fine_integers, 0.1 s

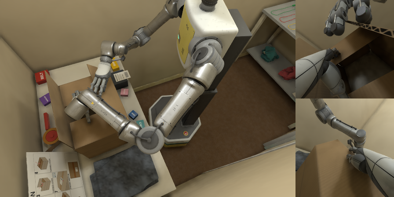R 561 159 1089, 14 48 -87, 24 83 50, 40, tips 30 103 103, 31 153 106, 5 165 110, -19 156 105. L 670 239 1027, 0 0 -100, -37 93 0, 104, tips 6 39 114, 25 -143 111, 6 -143 112, -11 -143 108. Base. Camera 383 680 1886, -6 -49 -87, -100 8 2
56060,15878,108850,4129,29365,7814,4001,2998,10294,10302,3135,15301,10646,466,16528,10979,-1932,15612,10487,67032,23853,102720,-5983,30802,37,10370,570,3947,11443,2475,-14256,11139,649,-14314,11233,-1140,-14306,10810,0,0,0

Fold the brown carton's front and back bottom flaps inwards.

53353,15937,110621,4007,28426,10169,4382,2848,9880,10789,3163,15132,10776,526,16535,10966,-1939,15613,10484,67021,23924,102588,-6009,30829,7,10370,569,3854,11535,2475,-14244,11149,645,-14218,11326,-1130,-14268,10858,3,5,3
